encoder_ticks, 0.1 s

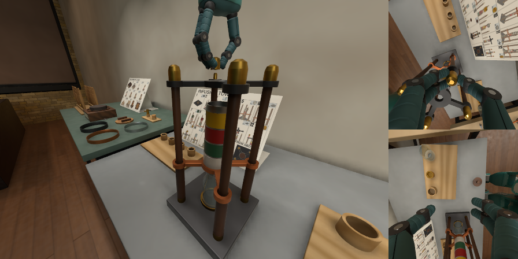R joints 104 55 -73 109 -74 92 80, 399 -99 1065, 1 -1 -100, -100 4 -1, 68, tips 0 -43 145, 12 42 147, -12 42 146. L joints 113 74 -90 99 -68 90 23, 456 254 1105, 0 1 -100, 91 -41 0, 12, tips 0 15 145, 12 -15 147, -12 -14 146. Torso joints 484. Base. Head 43 23. Camera 176 63 1076, 67 63 -39, 68 -73 0
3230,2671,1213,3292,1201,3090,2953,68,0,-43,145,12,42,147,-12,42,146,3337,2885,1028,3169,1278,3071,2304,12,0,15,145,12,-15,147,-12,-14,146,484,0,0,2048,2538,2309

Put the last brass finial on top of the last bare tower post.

3230,2672,1214,3292,1201,3090,2953,68,0,-44,145,12,42,147,-12,42,147,3337,2879,1027,3167,1277,3074,2306,0,0,7,141,12,-7,144,-12,-8,144,484,0,0,2048,2538,2309
